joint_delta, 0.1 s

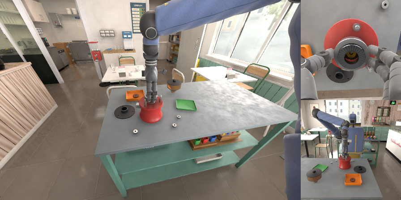R joints 135 26 -118 113 -69 34 -3, 668 -83 1010, 0 0 -100, -100 5 0, 70, tips 0 -47 176, 15 46 178, -15 47 178. Torso joints 502. Camera 143 -15 1335, 82 -10 -57, -12 -99 0

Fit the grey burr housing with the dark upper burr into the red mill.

R499501500502500499501485t500522496i500483498m500483498
